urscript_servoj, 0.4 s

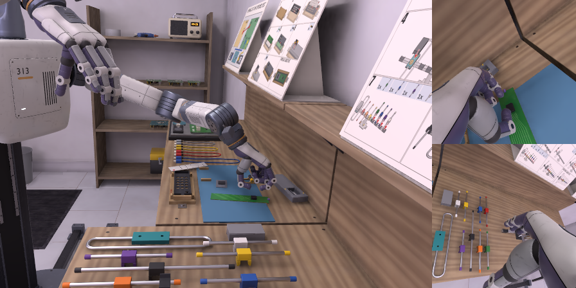R joints 99 55 -62 106 -104 98 -134, 542 -266 1115, 0 0 -100, 100 0 0, 96, tips 15 -12 123, 21 106 124, 4 106 125, -13 107 122, -28 104 102. L joints 66 24 -64 69 36 -71 65, 736 154 809, 4 -14 -99, -94 -34 1, 11, tips 18 -28 106, 17 -66 108, 6 -43 74, -10 -41 65, -21 -39 60. Torso joints 595. Base. Camera 960 -731 1210, -35 89 -28, 92 38 5
servoj([1.7211, 0.9655, -1.0809, 1.8504, -1.8164, 1.7124, -2.3427]) # right
rq_move(0) # right
set_thumb([0.015, -0.012, 0.123]) # right
set_index([0.021, 0.106, 0.124]) # right
set_middle([0.004, 0.106, 0.125]) # right
set_ring([-0.013, 0.107, 0.122]) # right
set_little([-0.028, 0.104, 0.102]) # right
servoj([1.1589, 0.4155, -1.1205, 1.2048, 0.6254, -1.2471, 1.1321]) # left
rq_move(225) # left
set_thumb([0.018, -0.028, 0.106]) # left
set_index([0.017, -0.066, 0.108]) # left
set_middle([0.006, -0.043, 0.074]) # left
set_ring([-0.010, -0.041, 0.065]) # left
set_little([-0.021, -0.039, 0.060]) # left
set_torso([0.595])
set_base([0.000, 0.000, 0.0000])

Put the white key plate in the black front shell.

servoj([1.1663, 0.4216, -1.1142, 1.2199, 0.6338, -1.2624, 1.1249]) # left
rq_move(219) # left
set_thumb([0.017, -0.025, 0.106]) # left
set_index([0.017, -0.069, 0.108]) # left
set_ring([-0.010, -0.040, 0.066]) # left
set_little([-0.021, -0.040, 0.059]) # left
set_base([0.000, 0.000, -0.0003])
